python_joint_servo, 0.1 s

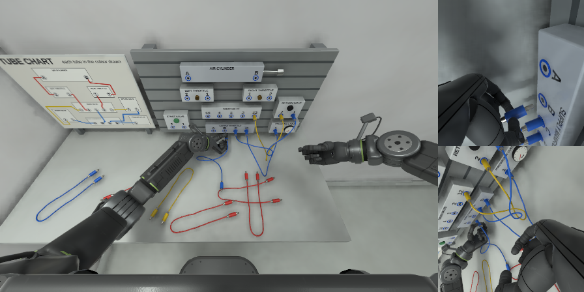R joints 64 90 -83 117 134 -37 71, 428 -243 220, 5 100 -7, 51 -9 -86, 15, tips 14 20 90, 14 58 91, 5 36 62, -8 34 55, -18 32 50. L joints 33 12 -42 75 55 -45 148, 610 -43 62, 54 -84 0, 0 0 100, 1, tips 15 -29 90, 15 -48 91, 5 -37 53, -9 -35 47, -18 -35 43. Torso joints 710. Base. Head 0 52. Camera 129 -2 613, 62 0 -78, 0 -100 0
right.servo_j([1.117, 1.564, -1.447, 2.046, 2.346, -0.643, 1.245])
right.gripper.move(0.015)
right.move_thumb(0.014, 0.020, 0.090)
right.move_index(0.014, 0.058, 0.091)
right.move_middle(0.005, 0.036, 0.062)
right.move_ring(-0.008, 0.034, 0.055)
right.move_little(-0.018, 0.032, 0.050)
left.servo_j([0.583, 0.212, -0.733, 1.301, 0.962, -0.794, 2.577])
left.gripper.move(0.001)
left.move_thumb(0.015, -0.029, 0.090)
left.move_index(0.015, -0.048, 0.091)
left.move_middle(0.005, -0.037, 0.053)
left.move_ring(-0.009, -0.035, 0.047)
left.move_little(-0.018, -0.035, 0.043)
torso.move(0.710)
base.move(0.000, 0.000, 0.000)
head.move(-0.001, 0.900)

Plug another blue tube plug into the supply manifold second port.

right.move_ring(-0.009, 0.034, 0.055)
right.move_little(-0.018, 0.032, 0.049)
left.gripper.move(0.000)
left.move_thumb(0.016, -0.042, 0.083)
left.move_index(0.018, -0.034, 0.083)
left.move_little(-0.018, -0.035, 0.042)
base.move(0.000, 0.000, -0.001)
head.move(-0.002, 0.897)
